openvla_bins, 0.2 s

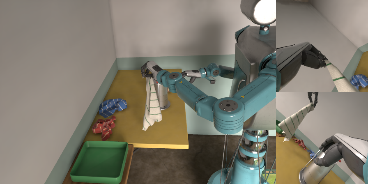R 265 -44 1421, -61 71 36, -79 -51 -33, 37, tips 15 21 124, 21 73 125, 4 73 125. L 38 -89 1134, -43 26 86, 43 90 -5, 0, tips 15 -40 125, 24 -48 125, 4 -47 125. Base. Camera 865, -8 -87 -48

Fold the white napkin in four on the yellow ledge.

127 117 122 128 128 128 100 128 128 128 128 128 128 128 128 128 127 117 122 128 128 128 0 128 128 128 128 128 128 128 128 128 128 128 128
